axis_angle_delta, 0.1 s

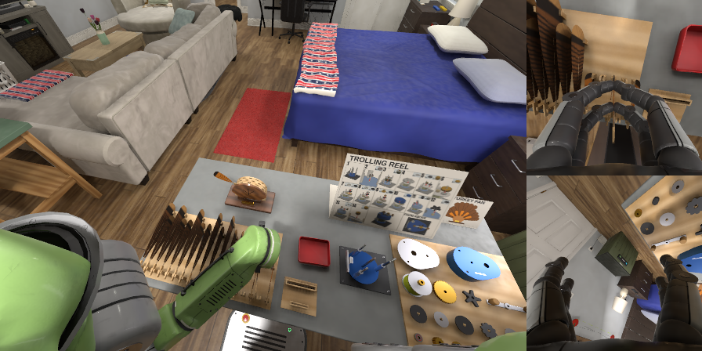R 179 -760 276, 11 -63 -77, 63 64 -44, 126, tips 18 -74 147, 18 74 147, -18 74 147, -18 -74 147. L 288 67 125, 15 6 -99, 11 -99 -4, 0, tips 19 4 145, 18 -7 145, -18 -6 145, -18 5 145. Base. Head 12 52. Camera 104 13 815, 60 13 -79, 21 -98 0

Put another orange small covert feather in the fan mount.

right position: 0.0 0.0 0.0; thumb: 0.0 0.0 0.0; index: 0.0 0.0 0.0; middle: 0.0 0.0 0.0; ring: 0.0 0.0 0.0
left position: 1.6 2.3 2.4; rotation: 0.36 -0.39 0.85 9.3; thumb: 0.0 -3.0 -2.2; index: 0.0 4.3 -3.6; middle: 0.0 4.4 -3.7; ring: 0.0 -4.2 -3.5
base: 0.0 0.0 0.0
head: -0.1 0.0
